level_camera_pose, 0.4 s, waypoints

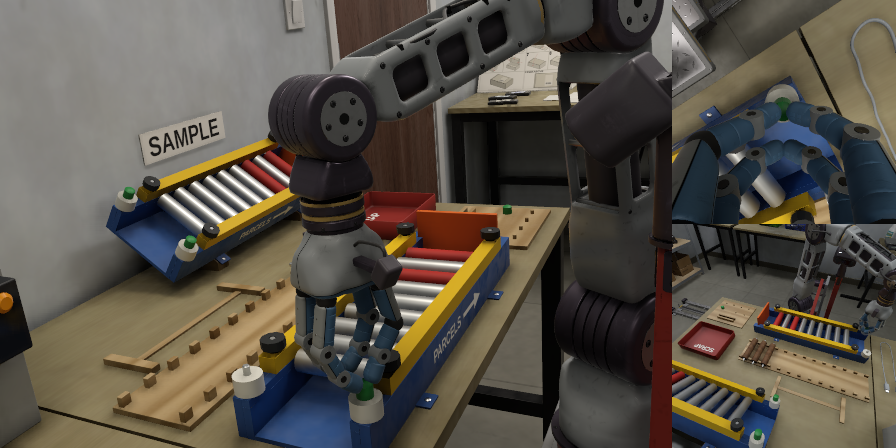R -19 339 595, 1 100 -2, -83 0 -56, 4, tips 19 -9 145, 18 10 146, -18 5 146, -18 -7 146. Camera 434, -3 30 95, 99 10 0
R495585399501600498417500444004t500500500i500500500m500500500r500500500

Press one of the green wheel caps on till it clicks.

R499578407501600499417500445000t500505499i500490497m500492497r500507497
